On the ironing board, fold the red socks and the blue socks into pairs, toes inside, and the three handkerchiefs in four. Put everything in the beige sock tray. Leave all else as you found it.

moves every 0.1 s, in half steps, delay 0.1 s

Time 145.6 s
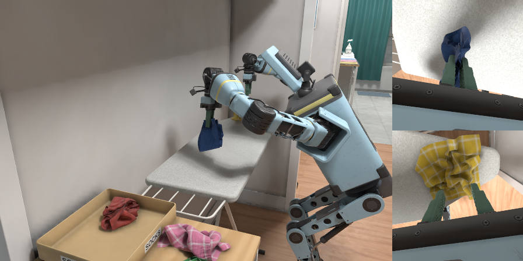C519 R582615740500600500539500592049e650592757 L513615575492598484546517587009e557588523

L473500456
L476500461500498500500
L480500465e507498489
L482498470500498500500
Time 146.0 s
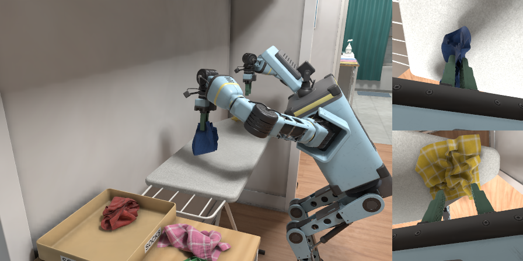C519 R582615740500600500539500592049e650592757 L508615566493599484545517588009e558590520

L482498472501496502500
L483500474
L485500475
L487500479500498500500
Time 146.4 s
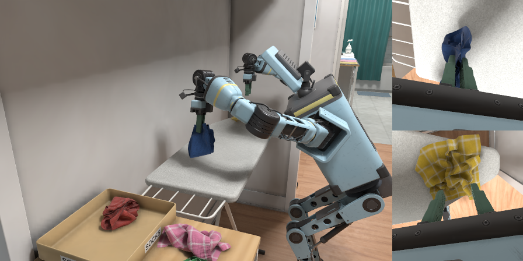C519 R582615740500600500539500592049e650592757 L504615559492598484543517588009e559590518

L489500480
L494500489
L497500497
hold
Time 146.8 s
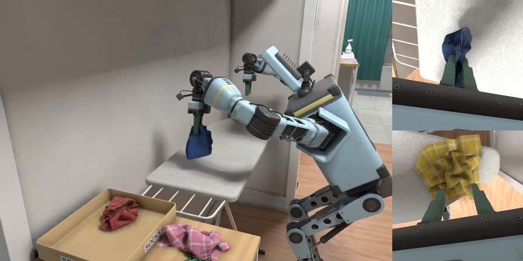C519 R582615740500600500539500592049e650592757 L501615555493599485543517589009e559590517

hold
hold
hold
hold
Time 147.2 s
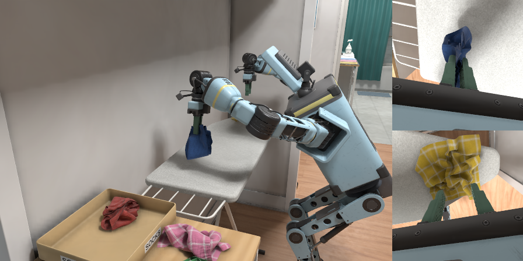C519 R582615740500600500539500592049e650592757 L501615555492598484543517589009e559590517

hold
hold
hold
hold
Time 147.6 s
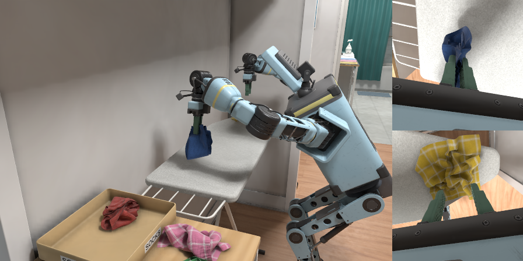C519 R582615740500600500539500592049e650592757 L501615555492598484543517589009e559590517

hold
hold
hold
hold
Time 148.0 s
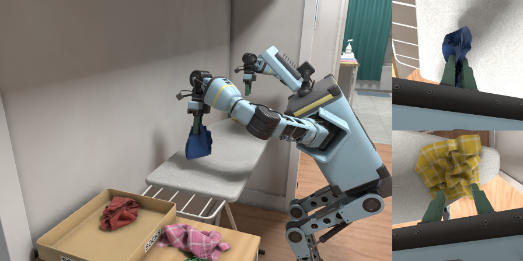C519 R582615740500600500539500592049e650592757 L501615555492598484543517589009e559590517

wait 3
B500503500
B500507500
B501511500
B501514500
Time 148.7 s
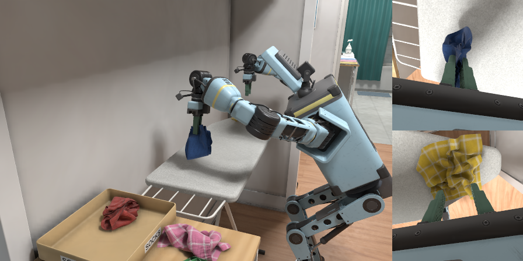C519 R581615738500600500539500592049e650592756 L501615554492598484543518589009e559590516

B501517500
B501521500
B501524500
B501527500
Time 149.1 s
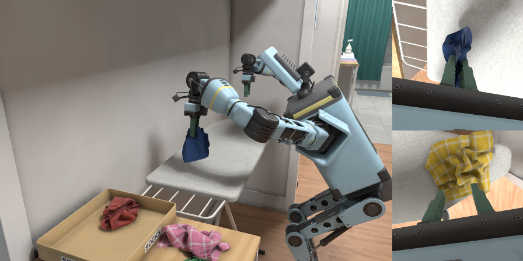C519 R578615731500600500539500592049e647592749 L497615546492598484543517589009e556590509

B501529500
B501531500
B502533500
B502535500
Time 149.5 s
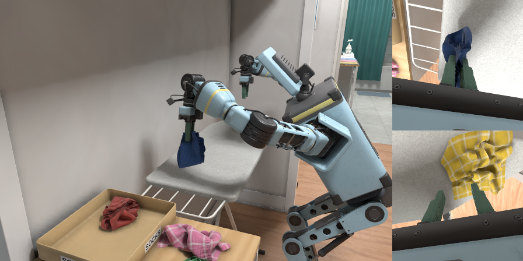C519 R573615718500600500539500592049e642592737 L493615534492598484543517589009e551590497

B502537501
B502538501
B502538500
B501537500
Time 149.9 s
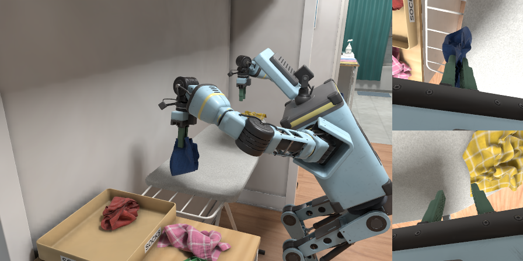C519 R567615702500600500539500592049e636592722 L487615518492598484543517589009e545590482

B501537500
B502537500
B502536500
B502534500
